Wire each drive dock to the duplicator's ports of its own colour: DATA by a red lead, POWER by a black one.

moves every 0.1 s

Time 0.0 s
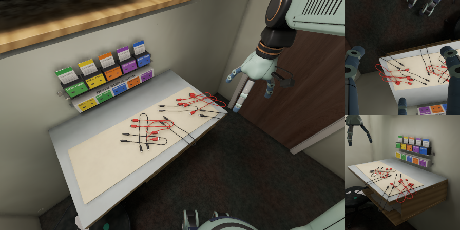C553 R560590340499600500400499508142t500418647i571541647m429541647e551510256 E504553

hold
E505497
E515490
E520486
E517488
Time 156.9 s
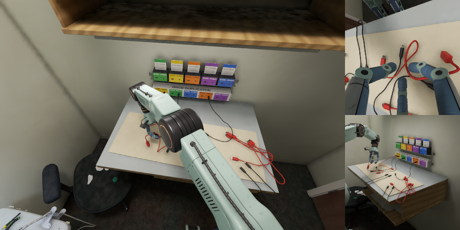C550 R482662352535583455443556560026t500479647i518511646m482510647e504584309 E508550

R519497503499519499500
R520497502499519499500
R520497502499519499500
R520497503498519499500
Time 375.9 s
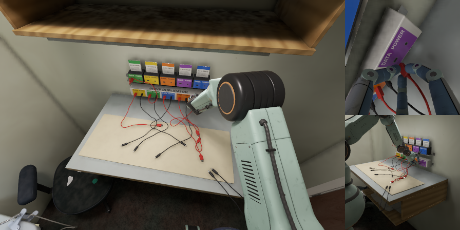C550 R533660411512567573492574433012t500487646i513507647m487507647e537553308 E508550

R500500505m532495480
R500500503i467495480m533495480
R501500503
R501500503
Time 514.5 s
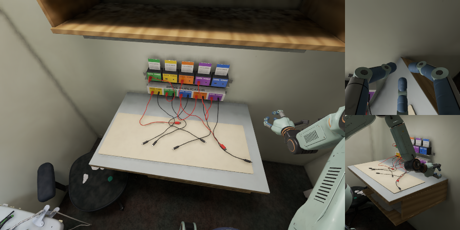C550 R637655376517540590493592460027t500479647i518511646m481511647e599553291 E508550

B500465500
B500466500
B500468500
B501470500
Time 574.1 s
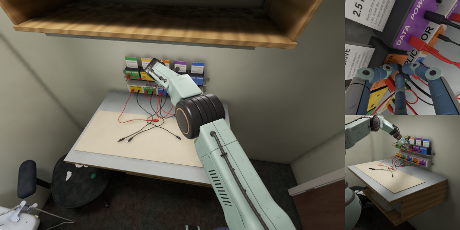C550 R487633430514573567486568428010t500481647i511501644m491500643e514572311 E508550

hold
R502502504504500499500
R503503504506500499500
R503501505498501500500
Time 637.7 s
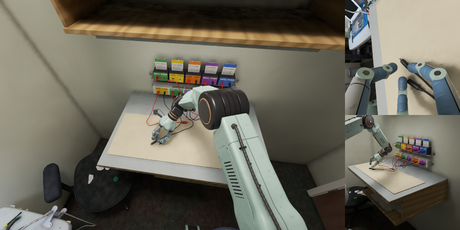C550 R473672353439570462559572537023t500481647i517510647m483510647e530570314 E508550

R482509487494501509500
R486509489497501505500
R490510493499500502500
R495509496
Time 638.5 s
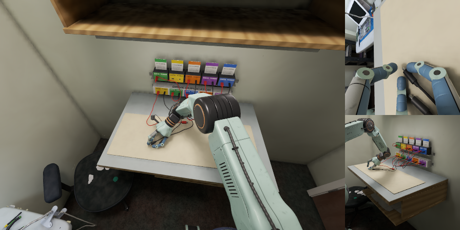C550 R468678350435564460555577534021t500481647i517507646m483507646e527576316 E508550

hold
hold
Ri500505501m500505501
Rm500506501
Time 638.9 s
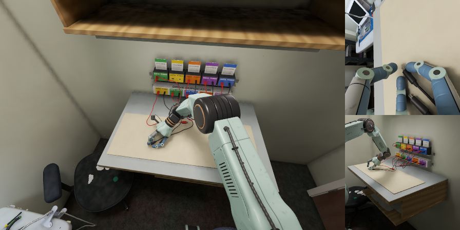C550 R468678350435564460555577534021t500481647i517506646m483506646e527577316 E508550

R499502499i500506501
R499500499i500507501m500507501
R500498500
R502499501i499506501m500506501
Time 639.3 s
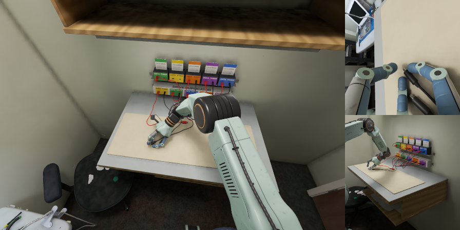C550 R468677349435564460555577534023t500481647i516510646m484510646e527576316 E508550

R504500502
R506501503m500504501
R507502504i500503501
R508502504
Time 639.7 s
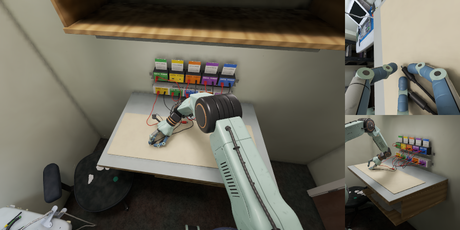C550 R470677351435564460555577534022t500481647i516510647m484510646e528576316 E508550

R506502504i501503501m499503501
Ri501503501
R502503501
R501504500i502503501
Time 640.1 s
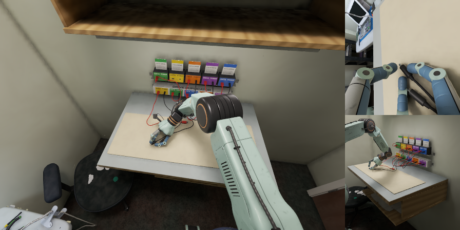C550 R471678351435564460555577534021t500481647i516509646m484509646e529577317 E508550

R501505500
Rm498505502
hold
Ri502506502
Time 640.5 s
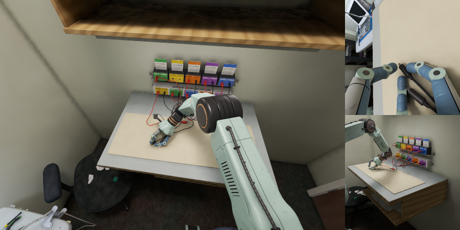C550 R471678351435564460555577534020t500481647i516508646m485508646e529577317 E508550

Rm497507502
Ri502507502
Rm497508502
hold
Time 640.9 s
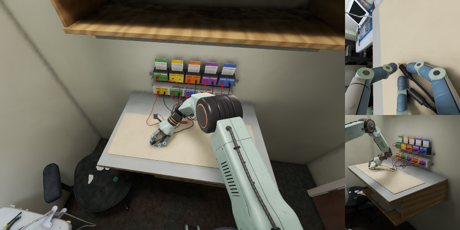C550 R471678351435564460555577534020t500481647i516508646m485508646e529577317 E508550

Ri503508502m496508503
hold
Ri503508502m496509503
Ri503508502
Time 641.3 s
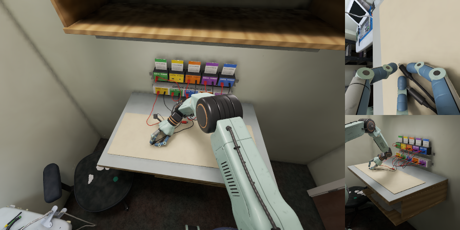C550 R471678351435564460555577534021t500481647i516508646m485508646e529577317 E508550

Ri503509502
Rm495509502
hold
Ri504509502m495510502
Rm495510503
hold
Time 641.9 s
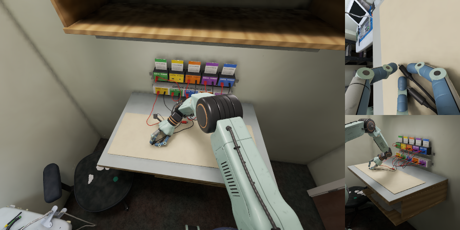C550 R471678352435564460555577534021t500481647i516509646m484509646e529577317 E508550

hold
hold
Ri505509503m494510504
hold
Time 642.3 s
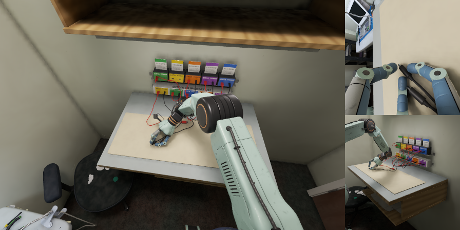C550 R471678352435564460555577534021t500481647i516509646m484509646e529577317 E508550

hold
hold
hold
Ri505509503m493510504
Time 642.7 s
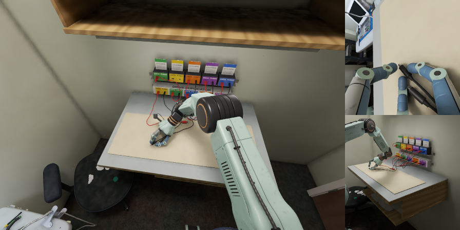C550 R471678352435564460555577534021t500481647i516510646m485509646e529577317 E508550

Rm492510503
hold
hold
Ri506509503
hold
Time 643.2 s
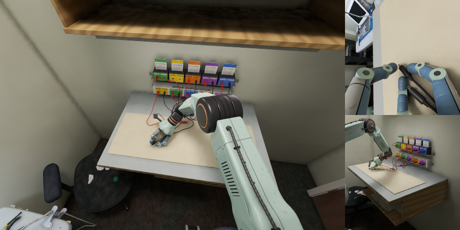C550 R471678352435564460555577534022t500481647i516510646m484510646e529577317 E508550

Rm492510504
hold
hold
Ri507508503m491510504
hold
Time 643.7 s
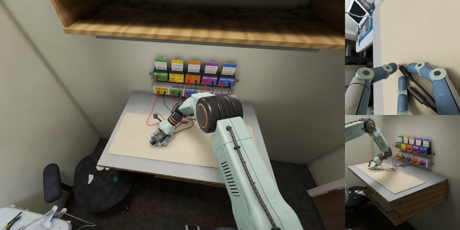C550 R471678352435564460555577534022t500481647i516510646m484510646e529577317 E508550

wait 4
Ri508508504m490509504
hold
hold
Ri509508503
Rm490510504
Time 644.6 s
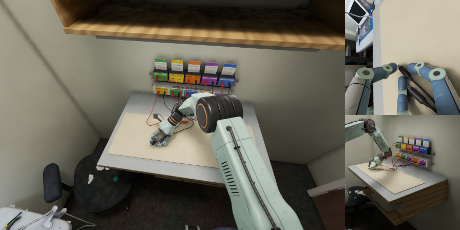C550 R471678352435564460555577534021t500481647i515509647m484509647e529577317 E508550

Ri494496500m506497500
Ri482489491m518490491
hold
Ri487495493m513495494
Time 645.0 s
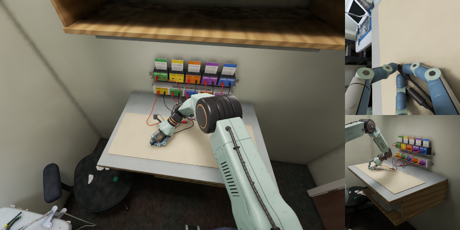C550 R471679351435564460555576534012t500481647i511502645m489502644e529578317 E508550

Ri488500495m512500496
hold
hold
Rm512499495
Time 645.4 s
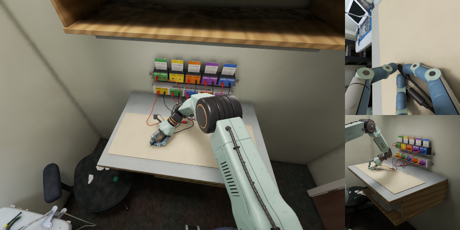C550 R471679351435564460555576534012t500481647i511503645m488503646e529578317 E508550

hold
hold
hold
R500498500
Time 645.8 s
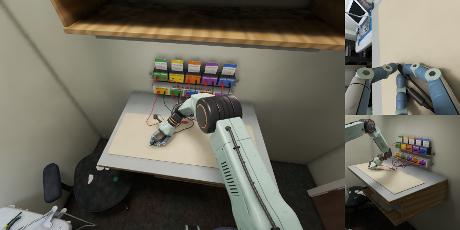C550 R471679351435564460555576534012t500481647i511503645m488503646e529578317 E508550

R500496500
R500493500
R500490500
R500486500
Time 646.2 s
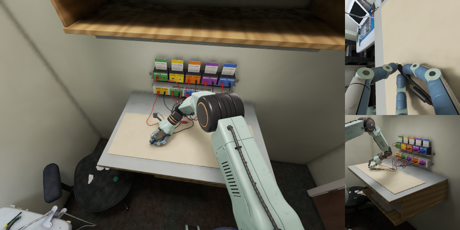C550 R471675351435564460555576534012t500481647i511503645m488504646e529575316 E508550

R500483500
R500482500
R500484500
R500490500
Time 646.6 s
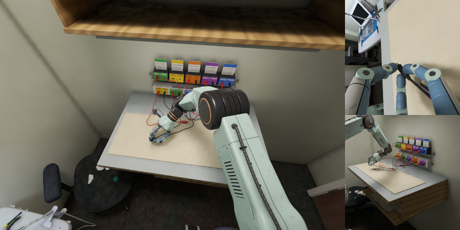C550 R471668351435565460555576534012t500481647i511503645m488504646e530570314 E508550

hold
hold
R500500500
Ri489497495m511497496
Ri480493486m520492487
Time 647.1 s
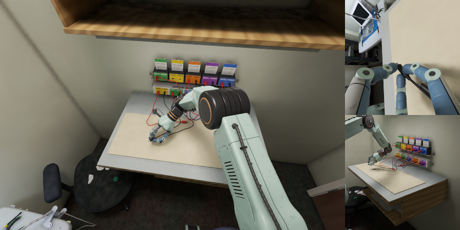C550 R471668351435564460555576534012t500481647i510502645m488503646e530569314 E508550

hold
Ri481496488m520494487
Ri483500491m520497488
hold
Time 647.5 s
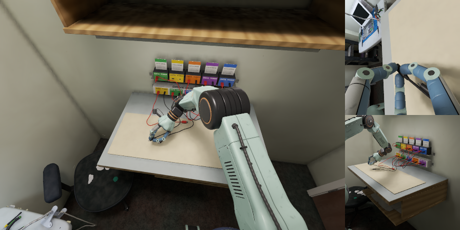C550 R471668351435564460555576534011t500481647i509498642m489500645e530569314 E508550

Ri483500492
hold
hold
hold
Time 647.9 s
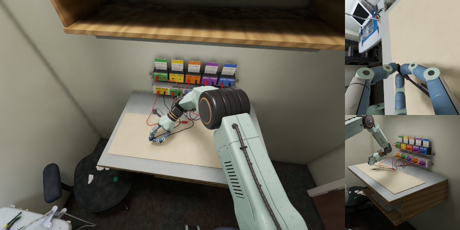C550 R471668351435564460555576534011t500481647i510498643m489500645e530569314 E508550

R502489500500508500500
R506479500500516499500
R509475500500519499500
R509476501500518499500
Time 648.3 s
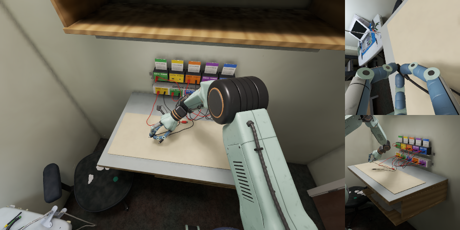C550 R473660352428565475562576521011t500481647i510498643m489500645e533558310 E508550

R509477503500518498500
R510477504501518498500
R511478505501518498500
R511478506502518498500
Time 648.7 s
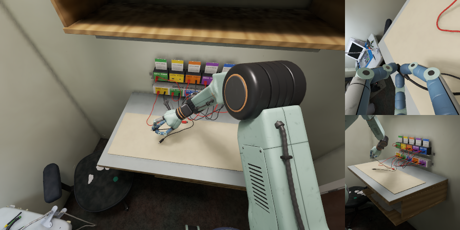C550 R478650354426567496567574504011t500481647i510498643m489500645e537544302 E508550

R512479507502518497500
R513480507502518497500
R513480508502518498500
R513480509502518498500
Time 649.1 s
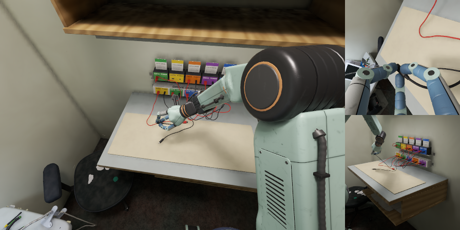C550 R484641358431570518568572487011t500481647i510498643m489500645e540533292 E508550

R514480509502518497500
R514481510503517497500
R513482512503518498500
R513484515502518498500
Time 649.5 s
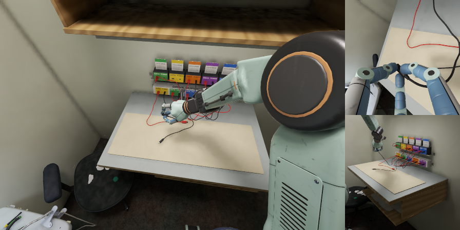C550 R490633364441571538565570471011t500481647i510498643m489500645e541525284 E508550

R512487519502518498500
R511490522502518498500
R510493524501518499500
R509495526501519499500
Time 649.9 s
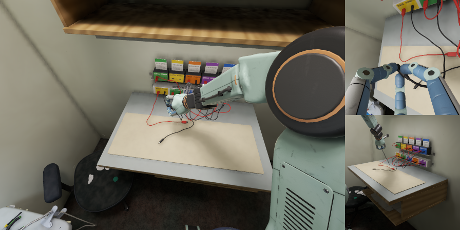C550 R496629374454571553557569456011t500481647i510498643m489500644e540523281 E508550

R508498527500519499500
R507500528500519499500
R507501529500518499500
R507500530500518500500
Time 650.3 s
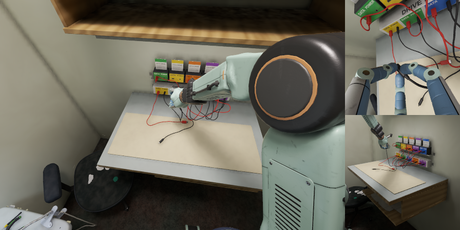C550 R500630386471572563543568441011t500481647i510498643m489500644e537526284 E508550

R507500530500519501500
R507500530500520501500
R506500529501519501500
R505500529502518502500
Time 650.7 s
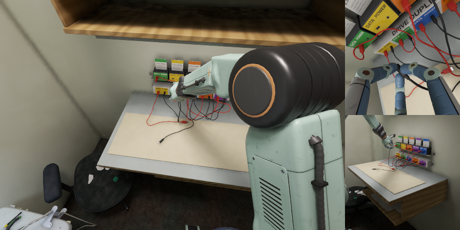C550 R503630398488572569524569432011t500481647i510498643m489500644e533532289 E508550

R505501529502518502500
R505502527502518502500
R504502527501518503500
R504502527501517503500
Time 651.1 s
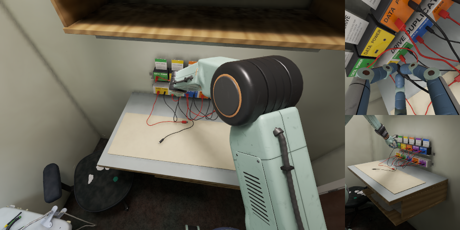C550 R506631410504571571502571429011t500481647i510498643m489500644e529539296 E508550

R504503527501517504500
R503504526502515504500
R503505525501509502500
R503504522
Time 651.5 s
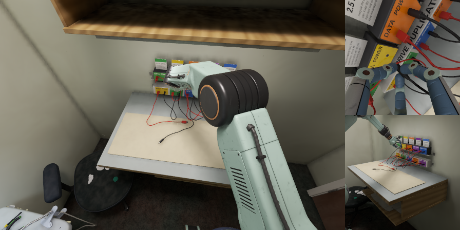C550 R508633421514571569486571431011t500481647i510498643m489500644e526550303 E508550

R503502514
hold
hold
R499500499501500500500
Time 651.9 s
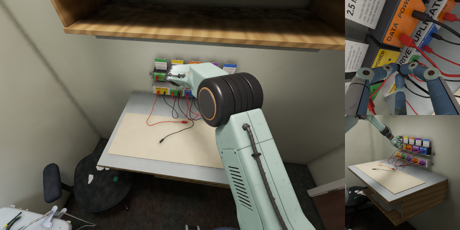C550 R508633424514570570487571431011t500481647i510498643m489500644e526553306 E508550

hold
R500500500
hold
R500499501
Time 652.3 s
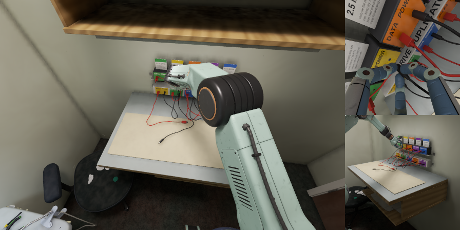C550 R508634423514570570487572431011t500481647i510498643m489500644e526553305 E508550

R500498505499501500500
R499499508497502500500
R499500507
R500500506
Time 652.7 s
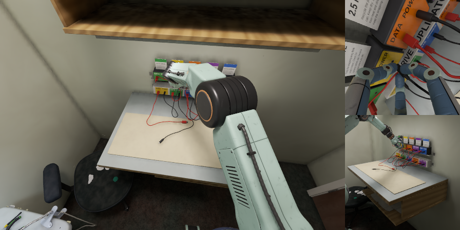C550 R508633426515572568485570430011t500481647i510498643m489500644e525556307 E508550

R501499504
R501500503500501500500
R501500503
R500500503
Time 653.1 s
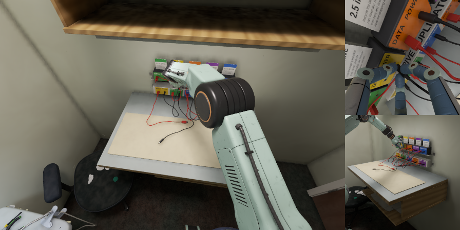C550 R508633428516572568485570430011t500481647i510498643m489501645e525558308 E508550

R501500503
R501500504
R501500505
R501501505
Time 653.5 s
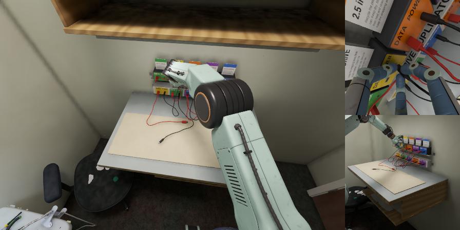C550 R508633429516572568485570430011t500481647i509500643m489502645e525559309 E508550

R501501505
R501501506
hold
hold
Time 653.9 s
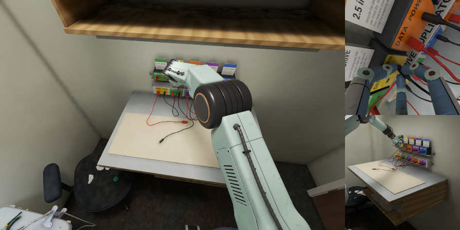C550 R508633429516572568485569430011t500481647i509501643m489503645e525560310 E508550

hold
R503501504504500499500
R503501504506500499500
R503500506499500500500
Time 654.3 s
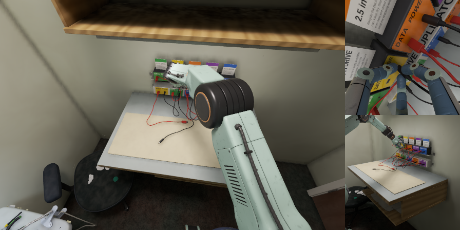C550 R509633430516569570486572433011t500481647i509501643m489504645e525559309 E508550

R503499507491500501500
R502500507498500500500
R502503507508500499500t500498500
R502502507503500500500t500496501m518491488
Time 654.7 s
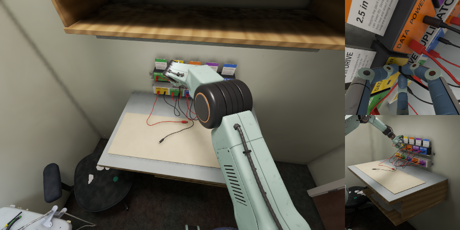C550 R509632430517569570486572432010t500483646i510501643m490506644e525560310 E508550

R502500509494500501500t500494501
R502500510496500501500t500493502m518491489
R501502509503499500500t500490504
hold
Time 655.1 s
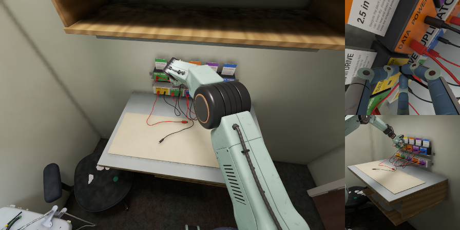C550 R509632431516571568485570430009t500485644i511500644m491507644e525562311 E508550

R501502508501500500500
hold
hold
R501502508504500499500
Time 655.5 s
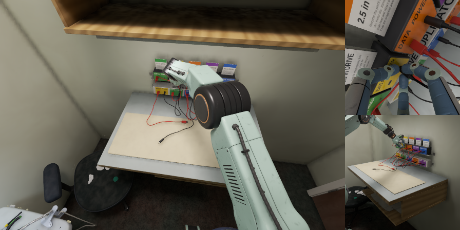C550 R509632431516571568485570431009t500485645i511501644m491508644e525562311 E508550

R500502508506500499500
R500500510498500501500
R501499511491499502500
R501500510495499501500t500495502
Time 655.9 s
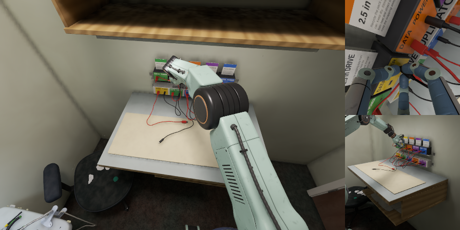C550 R509632432516574565484567428008t500487644i511501644m492508644e525563312 E508550

R500503508503499500500t500490504
R500503507505499500500t500485506
Rt500479507
R500502508t500475508
